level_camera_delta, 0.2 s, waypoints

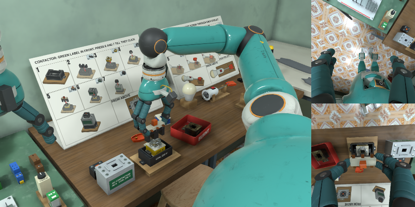R -9 432 664, -1 100 0, -76 0 -65, 55, tips 0 -37 145, 12 35 147, -12 35 146. L -221 280 332, 0 100 0, 47 0 89, 126, tips 0 75 145, 12 -74 147, -12 -74 147. Base. Camera 557, -1 48 88, 100 1 0

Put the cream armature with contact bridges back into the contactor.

R501515500500500500485t500510498i500492499m500492499 L500500500 B500500500
